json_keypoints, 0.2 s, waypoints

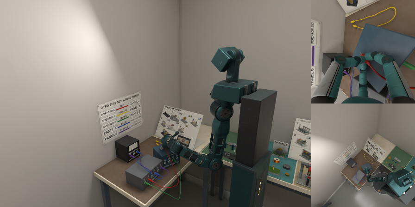R 435 125 139, 67 -29 -68, -63 27 -73, 1, tips 0 -1 144, 11 6 149, -11 6 149. Base. Camera -456 961 867, 72 -62 -31, -67 -75 -4
{"arm": {"points": [354.3, 159.5, 220.5, 441.6, 122.4, 146.2, 428.3, 128.1, 130.8], "thumb": [0.0, -1.4, 143.9], "index": [11.0, 6.4, 149.1], "middle": [-10.7, 6.2, 149.2]}, "base": [0.0, 0.0, 0.000]}

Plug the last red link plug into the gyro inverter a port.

{"arm": {"points": [353.9, 160.2, 238.4, 447.9, 119.4, 172.4, 421.6, 131.0, 141.3], "thumb": [0.0, 9.2, 136.4], "index": [-22.0, -11.1, 119.1], "middle": [22.3, -11.3, 119.2]}, "base": [0.1, 0.0, 0.000]}
